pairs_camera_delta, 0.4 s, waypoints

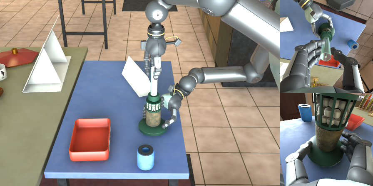R 64 107 1321, -64 63 -45, -77 -48 42, 80, tips 0 -49 146, 23 49 147, 0 49 147, -23 49 147. L 55 -76 1196, -1 85 53, 19 52 -83, 21, tips 0 19 145, 23 -13 145, 0 -20 147, -23 -13 145. Base. Camera 822, 0 -85 -52

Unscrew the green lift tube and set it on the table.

R: position x=+2 y=+8 z=+5 rotation rx=+0.7 ry=+0.4 rz=-0.5 grip=+6 thumb thumb_x=+0 thumb_y=-6 thumb_z=-1 index index_x=+0 index_y=+0 index_z=+0 middle middle_x=+0 middle_y=+0 middle_z=+0 ring ring_x=+0 ring_y=+0 ring_z=+0 | L: position x=-1 y=-3 z=-1 rotation rx=+0.5 ry=-43.2 rz=-26.8 grip=-15 thumb thumb_x=+0 thumb_y=-8 thumb_z=-3 index index_x=+0 index_y=+0 index_z=+0 middle middle_x=+0 middle_y=+10 middle_z=-3 ring ring_x=+0 ring_y=+0 ring_z=+0 | base forward=+0 left=+0 turn_left=+0.0
